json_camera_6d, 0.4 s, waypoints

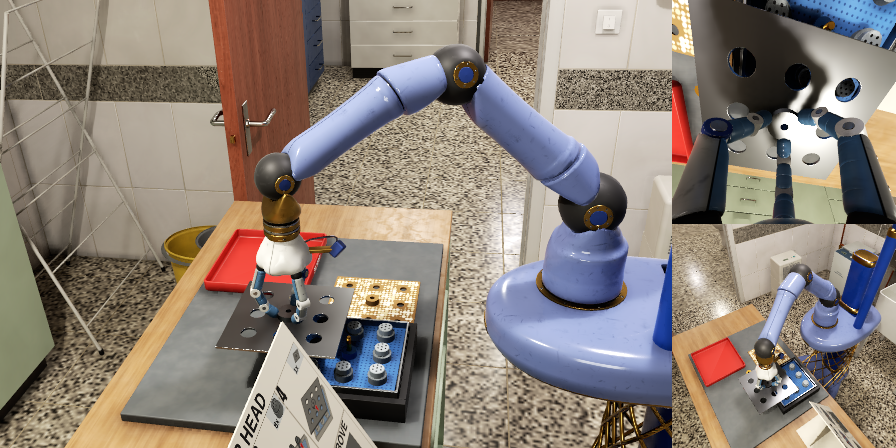R -83 146 1223, 3 88 48, -45 44 -78, 34, tips 0 -24 146, 23 13 146, -21 12 146. Base. Camera 841, -5 -88 -48
{"arm": {"position": [-0.083, 0.146, 1.223], "rotation": [0.895, 0.190, -0.404, -0.445, 0.440, -0.780], "gripper": 0.034, "thumb": [0.000, -0.024, 0.146], "index": [0.023, 0.013, 0.146], "middle": [-0.021, 0.012, 0.146]}, "base": [0.000, 0.000, 0.000]}

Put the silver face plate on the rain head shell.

{"arm": {"position": [0.000, 0.157, 1.193], "rotation": [0.895, 0.181, -0.408, -0.445, 0.442, -0.779], "gripper": 0.019, "thumb": [0.000, -0.016, 0.143], "index": [0.012, 0.008, 0.142], "middle": [-0.011, 0.006, 0.142]}, "base": [0.000, 0.000, 0.000]}
